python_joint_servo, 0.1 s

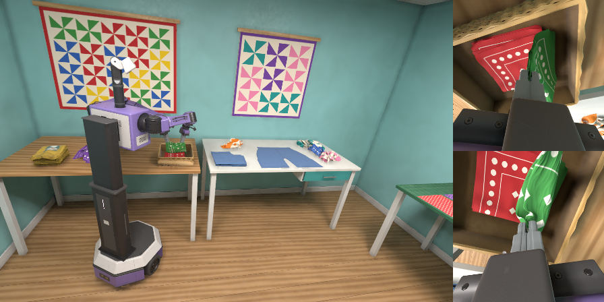R joints 93 25 67 65 92 84 39, 589 -130 147, -13 19 -97, 51 86 10, 4. L joints 97 17 66 88 77 65 -32, 520 -19 147, 12 -20 -97, 99 10 10, 4. Torso joints 833. Base. Camera -1016 -1116 881, 87 30 -39, 36 -93 9
right.servo_j([1.623, 0.429, 1.165, 1.133, 1.603, 1.469, 0.683])
right.gripper.move(0.004)
left.servo_j([1.687, 0.290, 1.154, 1.542, 1.347, 1.129, -0.560])
left.gripper.move(0.004)
torso.move(0.833)
base.move(0.000, 0.000, 0.000)

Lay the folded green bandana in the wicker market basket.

right.servo_j([1.622, 0.488, 1.144, 1.241, 1.571, 1.422, 0.696])
right.gripper.move(0.000)
left.servo_j([1.668, 0.248, 1.137, 1.546, 1.335, 1.127, -0.573])
left.gripper.move(0.006)
